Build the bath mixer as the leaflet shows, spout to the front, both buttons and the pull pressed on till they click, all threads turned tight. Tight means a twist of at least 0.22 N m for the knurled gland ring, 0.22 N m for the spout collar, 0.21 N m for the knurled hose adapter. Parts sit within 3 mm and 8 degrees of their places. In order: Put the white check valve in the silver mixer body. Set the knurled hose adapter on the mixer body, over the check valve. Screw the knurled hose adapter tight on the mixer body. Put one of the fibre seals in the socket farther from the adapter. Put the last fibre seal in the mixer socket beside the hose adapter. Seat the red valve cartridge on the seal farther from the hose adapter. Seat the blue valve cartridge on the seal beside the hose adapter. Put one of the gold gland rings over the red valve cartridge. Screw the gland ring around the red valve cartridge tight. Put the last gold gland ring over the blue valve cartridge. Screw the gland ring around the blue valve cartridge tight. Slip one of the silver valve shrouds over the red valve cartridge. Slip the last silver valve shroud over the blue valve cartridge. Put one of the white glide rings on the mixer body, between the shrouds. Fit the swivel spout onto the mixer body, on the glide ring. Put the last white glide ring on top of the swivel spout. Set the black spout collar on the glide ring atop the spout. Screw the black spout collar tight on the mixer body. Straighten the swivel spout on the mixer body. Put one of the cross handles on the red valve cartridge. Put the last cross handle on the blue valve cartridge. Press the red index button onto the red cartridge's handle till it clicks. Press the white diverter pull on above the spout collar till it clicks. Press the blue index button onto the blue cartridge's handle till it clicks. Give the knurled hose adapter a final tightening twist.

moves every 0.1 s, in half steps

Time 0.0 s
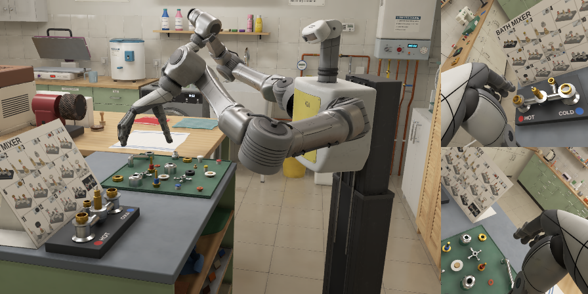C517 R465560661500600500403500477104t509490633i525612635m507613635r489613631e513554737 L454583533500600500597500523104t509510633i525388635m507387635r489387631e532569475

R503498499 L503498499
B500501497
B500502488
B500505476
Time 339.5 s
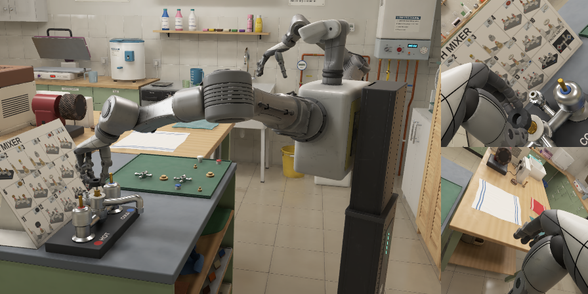C517 R558561730500600499414500551104t509490633i525612635m507613635r489613631e652554736 L417613531500600500591500458029t515474634i526429635m507429635r489453560e510542468

L503500499t502473491m499516493
L502504501t502473491
L502510501t502473491
L501518498t502473491
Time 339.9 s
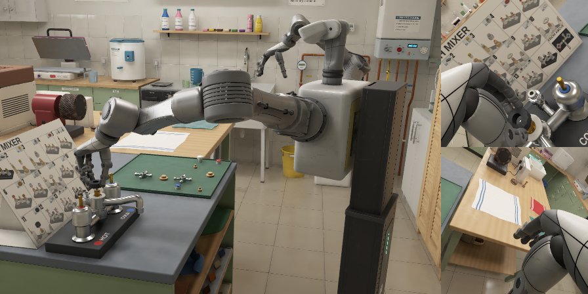C517 R558561730500600499414500551104t509490633i525612635m507613635r489613631e652554736 L417615531500600500591500458028t515474634i525429635m507429635r489453560e510542468

L503520499t502473491
L503514499t502473492
L503508499t502473492
L503506499t502473492
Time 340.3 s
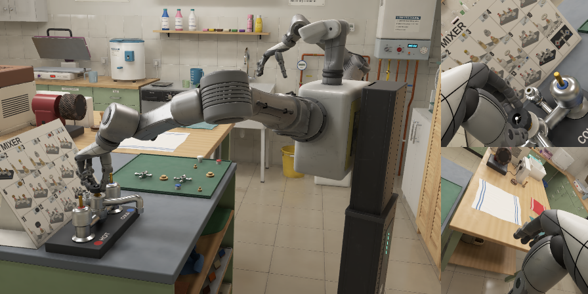C517 R558561730500600499414500551104t509490633i525612635m507613635r489613631e652554736 L418617531500600500591500458028t515474634i525429635m507429635r489453560e509542468

L501506498t502473492
Lt502473492
Lt502473491
Lt502472491
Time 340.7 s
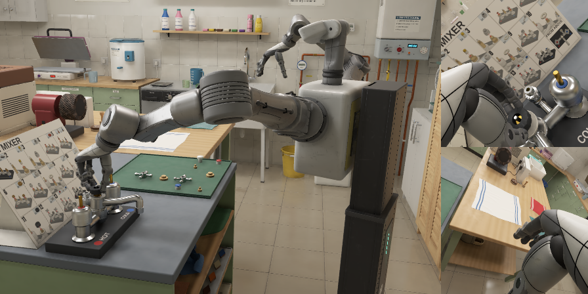C517 R558561730500600499414500551104t509490633i525612635m507613635r489613631e652554736 L418618531500600500591500458029t515474634i525429635m507429635r489453560e509543469

Lt502473492
L501502498t502468489i498514496m499518492
L501510498t503466488m499519491
L501512498501516498500t503466488
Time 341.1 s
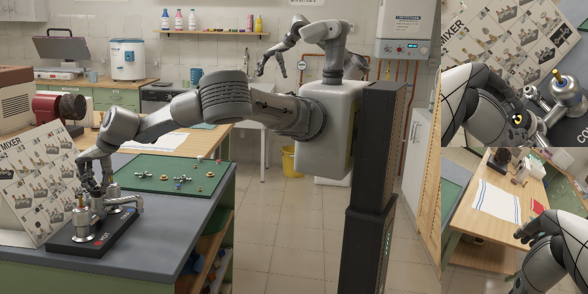C517 R558561730500600499414500551104t509490633i525612635m507613635r489613631e652554736 L418620531500600500590500456028t515474634i526430635m507429635r489453560e509543469

L501508498499544497500t503466488
L502502497498564499500t503466488
L502502497500570500500t503466488
L502502497500574500500t503466488i498514495
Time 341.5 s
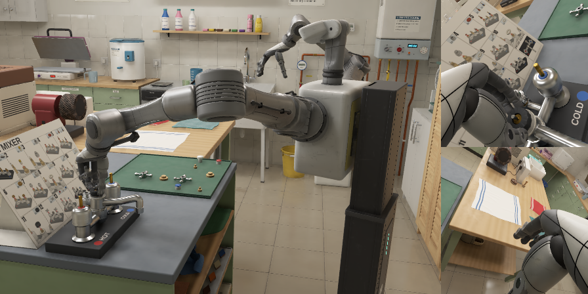C517 R558561730500600499414500551104t509490633i525612635m507613635r489613631e652554736 L418620531500600500562499421028t515473634i526430635m508429635r489453560e506542470

L501502498500576500500t503466488
L501502498500586500500t503466488
L501502498501600498500t503466488
L501502498501608498500t503466488e414510572
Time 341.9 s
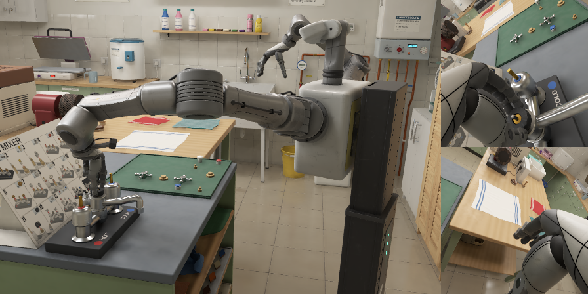C517 R558561730500600499414500551104t509490633i525612635m507613635r489613631e652554736 L418620531500600500499500400028t515473634i526430635m508429635r489453560e494543478

L503502499501610498500t503466488
L503500499500612500500t503466488
L503500499498612499500t503466488
L503500499498612499500t503466488e432522585
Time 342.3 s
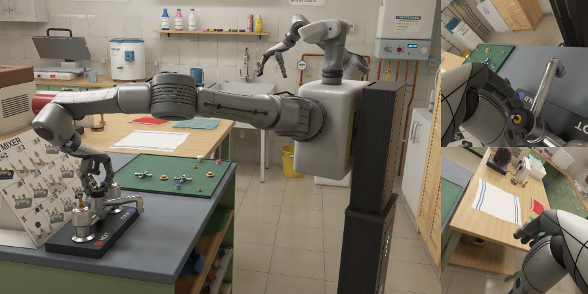C517 R558561730500600499414500551104t509490633i525612635m507613635r489613631e652554736 L418620531499600500426500432028t515474634i526430635m508429635r489453560e479547494

L503500499498612499500t503466488
L503500499498592499500t501482495i499507498m499510496
L503500499498554499500t500499500i500499500m500500501
L503500499498524499500t500501500m500499500
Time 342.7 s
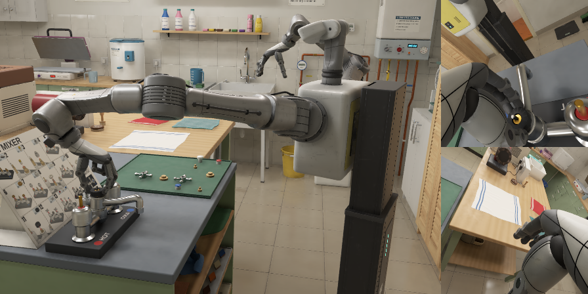C517 R558561730500600499414500551104t509490633i525612635m507613635r489613631e652554736 L418620531500600500402500480031t514475634i526429635m507428635r489453560e472550504

L503500499498510499500i500499500
Lm500499500
Lt500500499i500499500m500499500
Lt499504500i500495500m500495500
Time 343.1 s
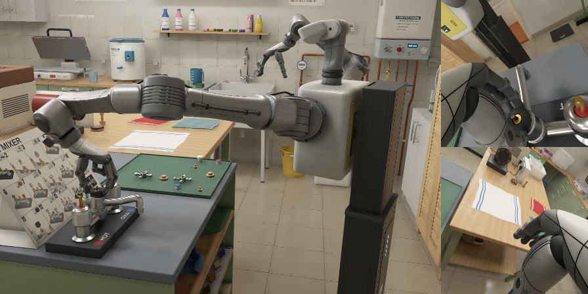C517 R558561730500600499414500551104t509490633i525612635m507613635r489613631e652554736 L418620531500600500401500483034t514477634i526427635m507426635r489453560e471550505

Li499492500m500493500r500502505
Li499494500m500495500
L503498499500476500500t500499500r500501506e500496500
L503498499500432500500r500501506
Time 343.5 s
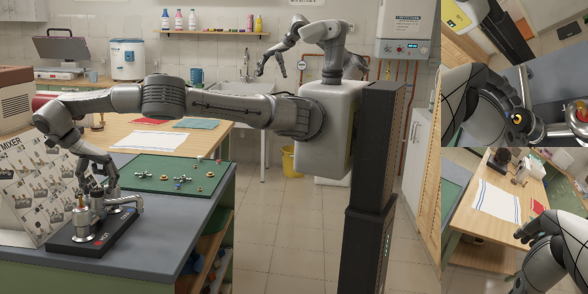C517 R558561730500600499414501551104t509490633i525612635m507613635r489613631e652554736 L418620531500600499405500470042t514479634i525421635m507420635r489455567e472549505

L501498498502400501500m499500500
L502498497502392501500r500501503e547482437
L502496497502390501500r500501502
L503496499502390501500
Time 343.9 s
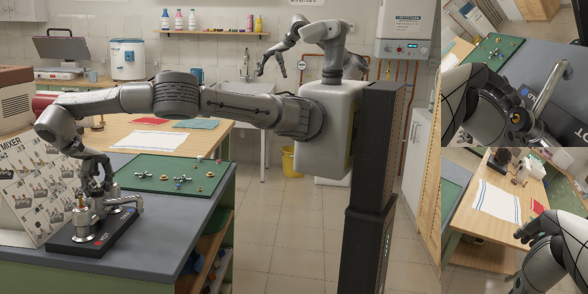C517 R558561730500600499414500551104t509490633i525612635m507613635r489613631e652554736 L418621531501600499446499416042t514478634i525420635m507420635r489456571e481546492

L502496501502390501500
L502496501501390503500
L503496499501396503500
L503496499502406504500
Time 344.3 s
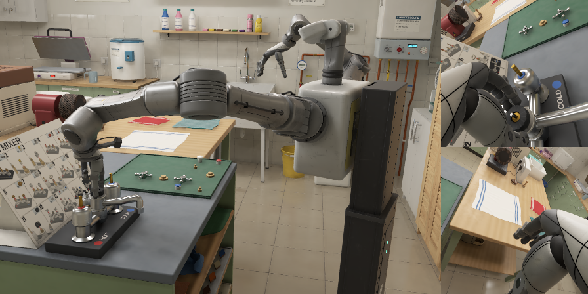C517 R558561730500600499414501551104t509490633i525612635m507613635r489613631e652554736 L418621530502600498531498405042t514478634i525420635m506420635r489457571e497543477

L502498501502414504500
L501496503502420504500
L502496504502426504500
L502496504501428503500
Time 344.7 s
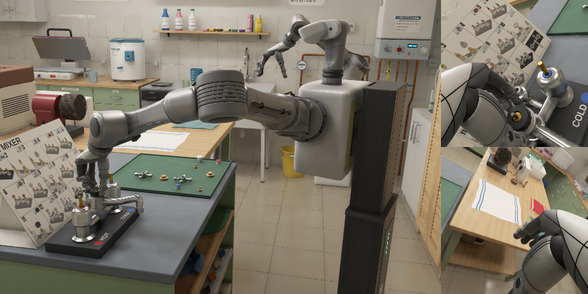C517 R558561730500600499414501551104t509490633i525612635m507613635r489613631e652554736 L418621530502600499574498433042t514478634i525420635m506420635r489457571e507542470

L502498504501426503500
L501498503501422503500
L501498503501418503500
L499498502501406503500
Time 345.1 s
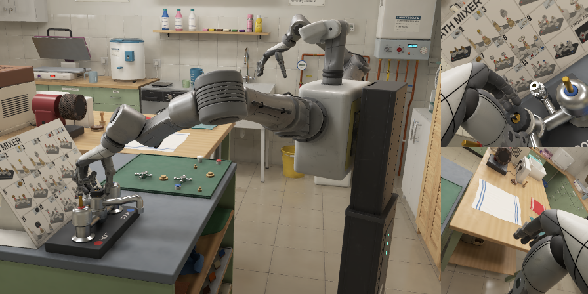C517 R558561730500600499414500551104t509490633i525612635m507613635r489613631e652554736 L418621531501600500599499484042t514478634i525420635m506420635r489457571e506543470

L500498500499396502500e445502537
L500498500499390502500
L499494502497390501500
L501498498498390499500
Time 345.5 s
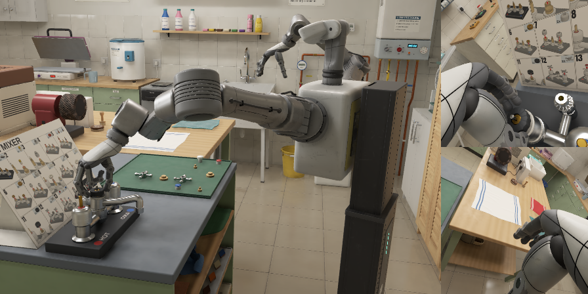C517 R558561730500600499414500551104t509490633i525612635m507613635r489613631e652554736 L417620531500600501574499568042t514478634i525420635m506420635r489457571e494543479

L501498498498390499500t500499500i500501500m500501500
L503498499497390498500t501496500i500504500m500504500e427498582
L502498501498400496500m500504500
L503496502499434497500t501496500i500504500m500504500
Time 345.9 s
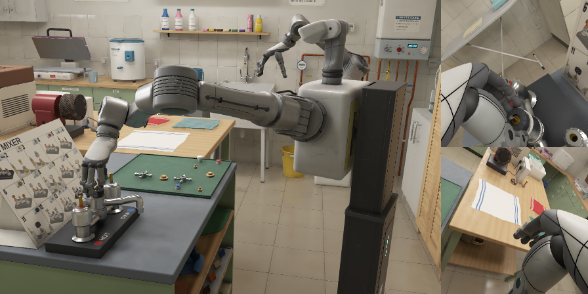C517 R558561730500600499414500551104t509490633i525612635m507613635r489613631e652554736 L417620531499600501508499600036t514476634i525424635m506424635r489457571e480543494

L504498500499470497500t500501500i500504500m500504500
L504498498498490499500m500505500
Li500504500m500499500
hold
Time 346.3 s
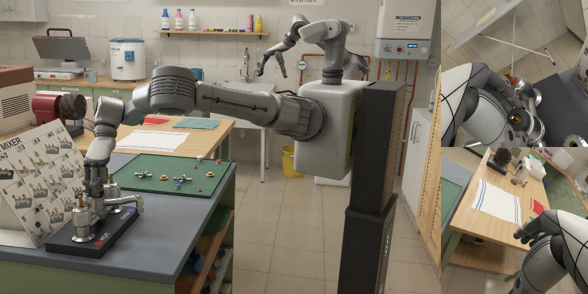C517 R558561730500600499414500551104t509490633i525612635m507613635r489613631e652554736 L417620531499600500500500600034t514477634i525428635m506426635r489457571e478544497

Li500504500m500498500
Lt501492499i500502499m500505499r500500499
Lt501482496i499507498m500510497r500500497
Lt501484497
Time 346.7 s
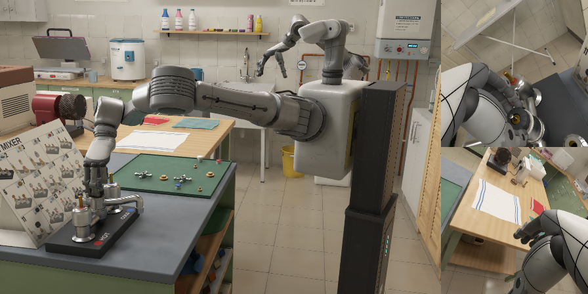C517 R558561730500600499414500551104t509490633i525612635m507613635r489613631e652554736 L417620531500600500500500600030t515474634i526429635m507427635r489457569e478544497

L502498501t501482496i499509498m500509497r500500497
Lt501479494i499510497m500510496r500500497
Lt501478494i498512497m500511496r500500497
L503498499t502476494i498513497m499513496r500500497
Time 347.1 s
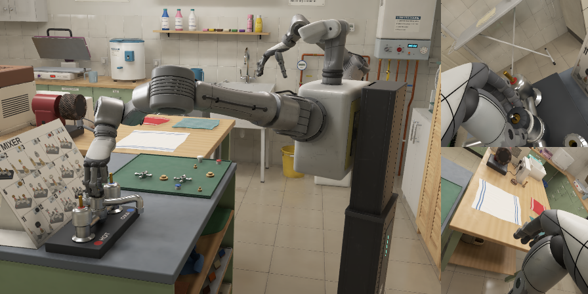C517 R558561730500600499414500551104t509490633i525612635m507613635r489613631e652554736 L417620531500600500500500600029t515474634i526429635m507427635r489457566e478544497

Lt502477494r500499497
Lt502476493i498513496r500499497
Lt502476493r500499497
L502500501500528500500t502476493
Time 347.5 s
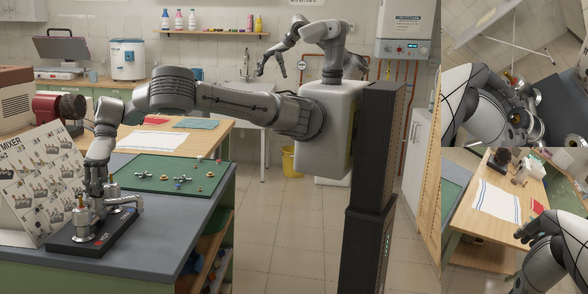C517 R558561730500600499414500551104t509490633i525612635m507613635r489613631e652554736 L417620531500600500503500600029t515474634i525429635m506428635r489455562e478544497

L502500501500572500500t501476493r500499498
L503500502501600498500t502475492i498514496
L503500502502608501500t502471491i498516495m500515494r500498499
L503500502502608501500t502468489i498517494m500516493
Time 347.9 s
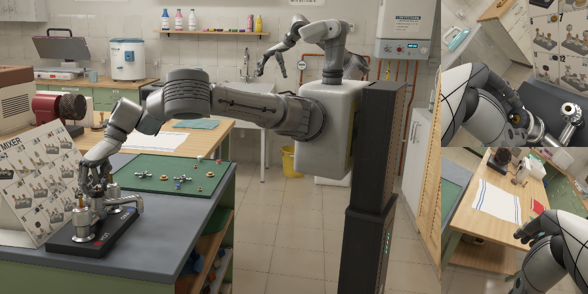C517 R558561730500600499414500551104t509490633i525612635m507613635r489613631e652554736 L417620531500600500568500574029t515473634i525429635m506428635r489454560e487544485

L503500502502610501500t503467488i498518494m500517493
L503500502503610499500t502467488
L506500501503610499500t502467488
L506498501502604501500t502467488
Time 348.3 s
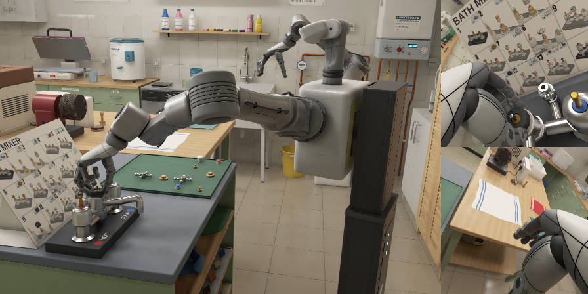C517 R558561730500600499414500551104t509490633i525612635m507613635r489613631e652554736 L418620531501600499600499502028t515473634i526429635m506428635r489453560e502543472

L506498501502596501500t502467488
L504500500503588499500t502467488
L504500500503582499500t502467488
L505500499502576501500t502467488
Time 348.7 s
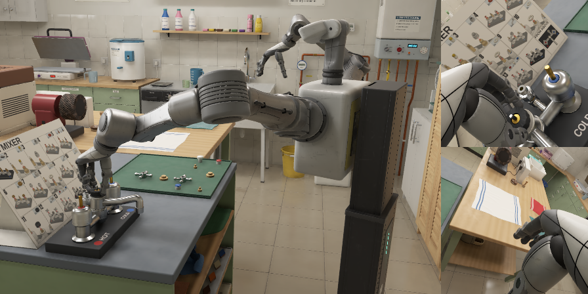C517 R558561730500600499414500551104t509490633i525612635m507613635r489613631e652554736 L418620531501600500585499447028t515473634i526429635m506428635r489453560e508542469

L504500498500572500500t502467488
L504500498498572499500t502467488
L505500499500576500500t502467488
L504500498501580498500t501467488e446498540
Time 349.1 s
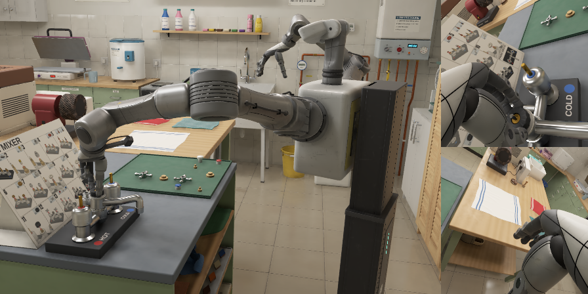C517 R558561730500600499414500551104t509490633i525612635m507613635r489613631e652554736 L418621531500600500539500408028t515473634i526429635m506428635r489453560e503542472

L504500498499592497500t501467488
L504498500498606499500t501467488
L503498499500610500500t501467488
L504500498500610500500t501467488e415520582
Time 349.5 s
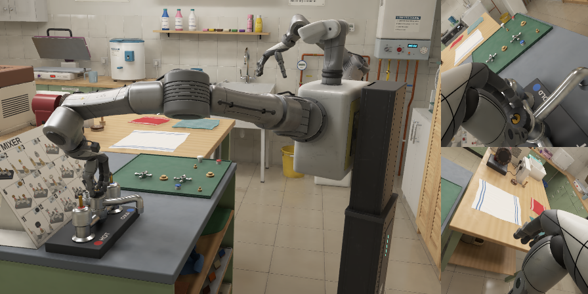C517 R557561730500600499414500551104t509490633i525612635m507613635r489613631e652554736 L418620531500600500474500404028t515473634i526429635m506428635r489453560e487544485

L504500498498610499500t501467488
L503498499497608498500t501467488
L501500498496610500500t501467488e442520580
L501500498497600501500t500477493i498512496m500510496
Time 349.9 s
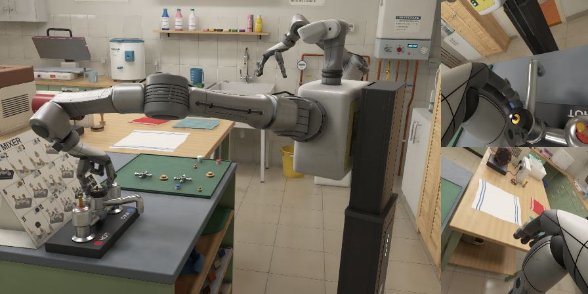C517 R557561730500600499414500551104t509490633i525612635m507613635r489613631e652554736 L418621531500600501408500461028t515473634i526430635m506429635r489453560e474548501

L501498498497566501500t500495499i500503499m500502499
L503498499497532501500t500501500i500499500m500499500
hold
Li500499500m500499500
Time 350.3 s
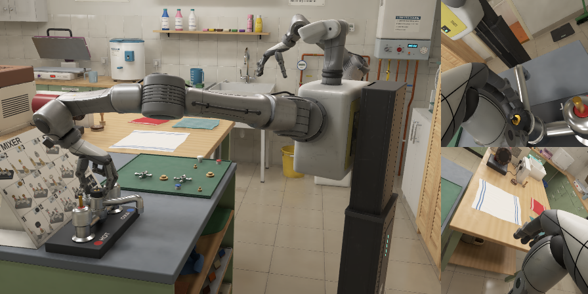C517 R558561730500600499414500551104t509490633i525612635m507613635r489613631e652554736 L418621531500600500402500483032t514476634i526428635m506427635r489453560e471549505

Lt500499500i500499500m500499500
Lt500502500i500496500m500496500
L501498498t499504500i500493500m500493500r500502504
Lm501495500r500503507
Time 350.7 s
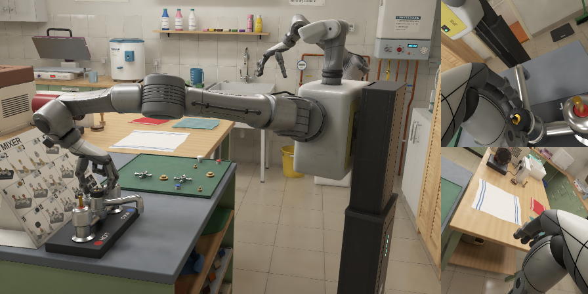C517 R558561730500600499414500551104t509490633i525612635m507613635r489613631e652554736 L418620531500600500402500482040t514479634i526423635m506422635r489455562e471549505

Lt500501500m501497500r500503507
L503500499500476500500t500499500r500501506
L504500500500434500500r500500504e514494476
L505498499500402500500r500500503
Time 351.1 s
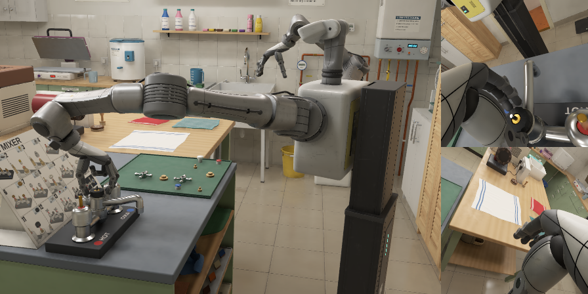C517 R557561730500600499414501551104t509490633i525612635m507613635r489613631e652554736 L418621531500600499412500453042t514479634i526421635m507420635r489456570e473549502

L504496498502390501500
L504496498502390501500e557480429
L504496500502390501500
L502496504502388501500
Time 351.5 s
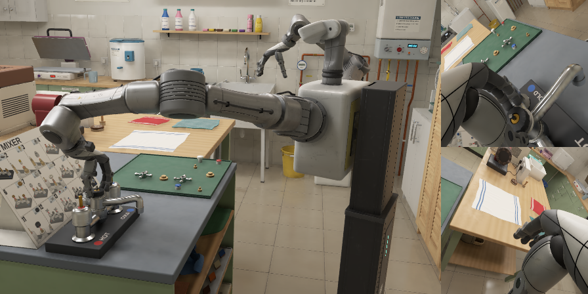C517 R558561730500600499414500551104t509490633i525612635m507613635r489613631e652554736 L418621531501600498474498403042t514479634i526421635m507420635r489457571e485544487

L503498502502388501500
L503498502503396502500
L503496502502408504500
L502498501501414503500
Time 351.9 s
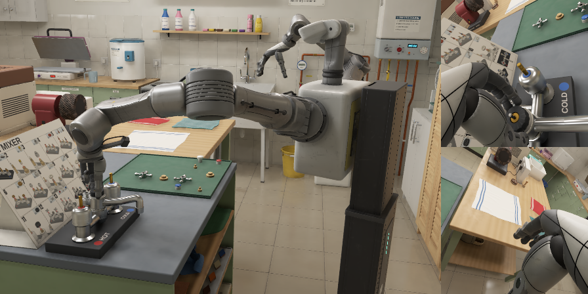C517 R558561730500600499414501551104t509490633i525612635m507613635r489613631e652554736 L418621531502600498546498411042t514479634i526421635m507420635r489457571e500542474

L501496503502420504500
L502496504502426504500
L502496504501430503500
L502498504501428503500
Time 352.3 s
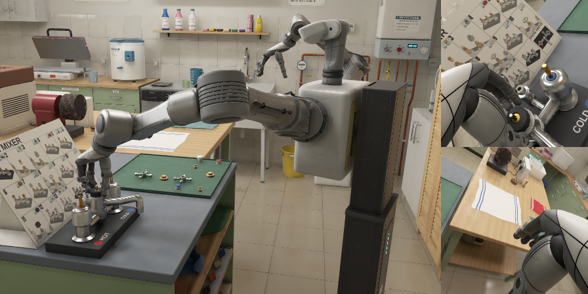C517 R558561730500600499414501551104t509490633i525612635m507613635r489613631e652554736 L418621531501600499585498448042t514479634i526421635m507420635r489457571e507542469

L502498504501422503500
L501498503501418503500
L499498502501408503500
L498500499501396503500e445502537
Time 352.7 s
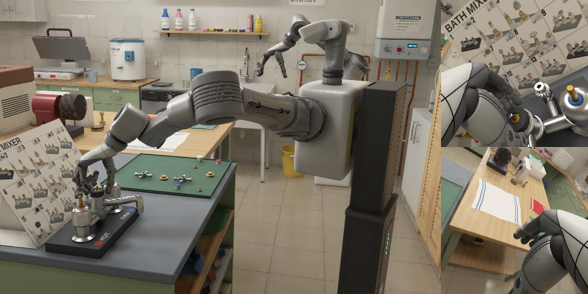C517 R558561730500600499414500551104t509490633i525612635m507613635r489613631e652554736 L418621532500600501599499511042t514479634i526421635m507420635r489457571e504543471

L498500499500392500500
L500496500498390499500
L503498499498390499500
L501498498498390499500t500498500i500502500m500502500e421498581
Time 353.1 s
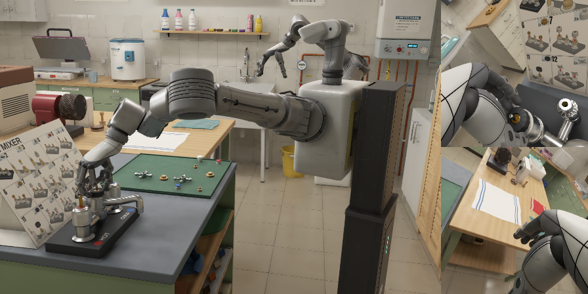C517 R558561730500600499414500551104t509490633i525612635m507613635r489613631e652554736 L417621531499600502568499573042t514479634i526421635m507420635r489457571e490543482

L501498498497390498500t501495500i500505500m500505500
L503498499497398498500
L504498500498430496500t501496500i500505500m500505500
L504498500499466497500t501496500i500505500m500505500
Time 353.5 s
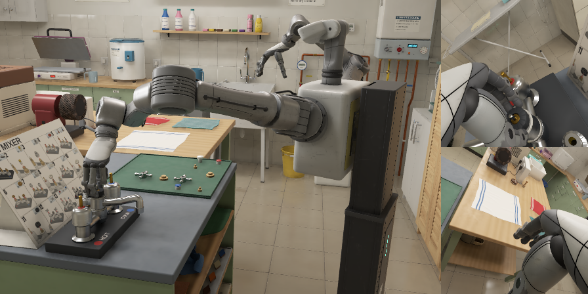C517 R557561730500600499414501551104t509490633i525612635m507613635r489613631e652554736 L417621531499600500503500600032t514474634i526427635m507425636r489457571e479543496

L504498500499488497500t500501500i500505500m500501500
Lt500493498i499503499m500504498
Lt502479494i498508497m499510496r500499497
Lt503468489i497514495m499516494r500500497
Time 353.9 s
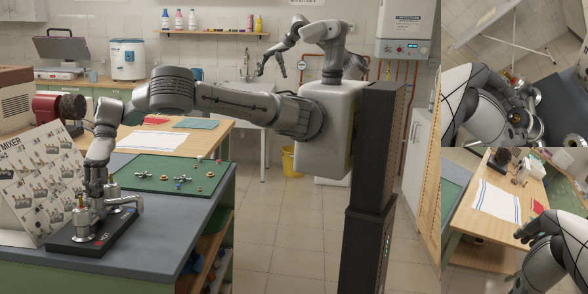C517 R558561730500600499414500551104t509490633i525612635m507613635r489613631e652554736 L417621531500600500500500600029t515472633i526428635m507425635r489456569e478544497

Lt503467488i497516495m499517493r500500497
Lt503467488i498517495m499518493r500500497
L503496499502508501500t503468488r500500497
L503496499502544501500t503468488r500500497e519492476
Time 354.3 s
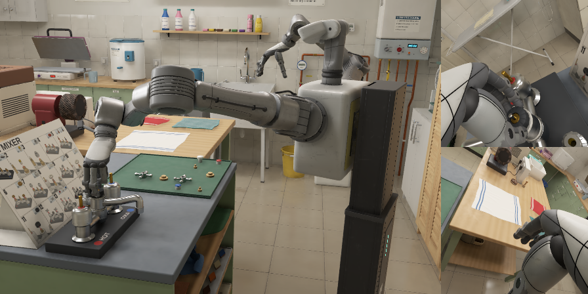C517 R558561730500600499414501551104t509490633i525612635m507613635r489613631e652554736 L417621531500600500506500600027t515471633i526429635m506426635r489456566e478544497

L504498500500586500500t503468488r500499497
L504498500500606500500t503468488r500499497
L504498500502610501500t503468488r500499497
L504498500502608501500t502468488
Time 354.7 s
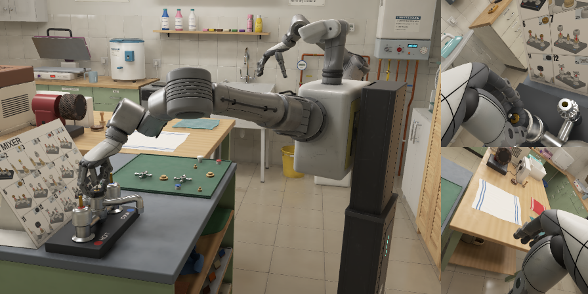C517 R558561730500600499414501551104t509490633i525612635m507613635r489613631e652554736 L417621532500600500567500575027t515471633i526430635m505426635r489455562e489543484

L504498500502610501500t502468488r500499498
L504498500502612501500t502468488
L505498499502610501500t502468488m501518493r499499499
L504498498502600501500t502468488
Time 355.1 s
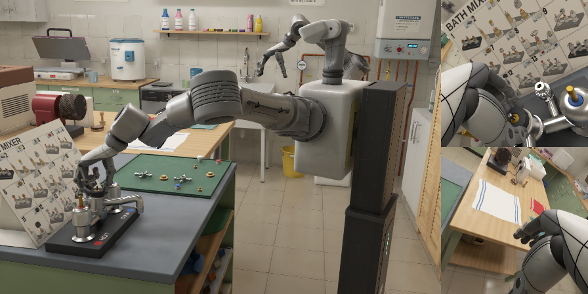C517 R558561730500600499414500551104t509490633i525612635m507613635r489613631e652554736 L418621532501600499600499494027t515471633i526430635m506426635r489454560e504543471

L504498498503592499500t502468488r500499500
L504498498503584499500t502468488
L504498498502576501500t502468488
L503498499502572501500t502468488
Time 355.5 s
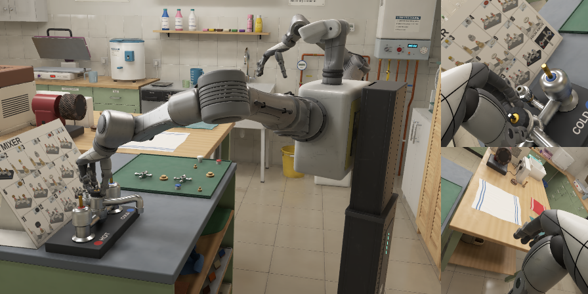C517 R558561730500600499414500551104t509490633i525612635m507613635r489613631e652554736 L418621531501600500579499438027t515471633i527430635m507426635r489453560e508542469

L501498498500572500500t502468488
L501498498500572500500t502468488
L503498499500576500500t502468488
L503498499498584499500t502468488e441498544
